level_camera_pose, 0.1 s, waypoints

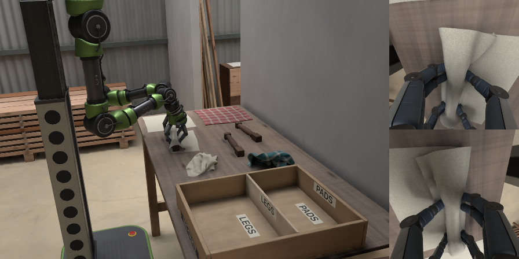R -128 656 1621, -21 98 6, -97 -19 -17, 28, tips 0 -26 146, 12 20 148, -12 18 147. L -143 658 1735, -17 98 -13, 97 19 14, 28, tips 0 26 145, 12 -19 147, -12 -20 147. Base. Camera 685, -2 35 94, 100 4 0
R468664655479598506403481483028t500500500i500500500m500500500 L464664684483598487597519514028t500500500i500500500m500500500 B500500500

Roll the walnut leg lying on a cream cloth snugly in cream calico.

R467663655487599508402488483013t500517494i500487496m500488496 L463664684491599488598511514014t500485496i500510497m500513496
